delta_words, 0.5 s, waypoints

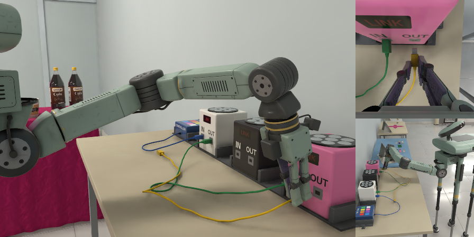R 244 271 613, 28 95 12, 39 0 -92, 16. Base. Camera 340, 0 18 98, 100 0 0

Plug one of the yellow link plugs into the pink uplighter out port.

R right 11 up 1 away 4 tipnear 2 tipleft 4 close 16 B500500500
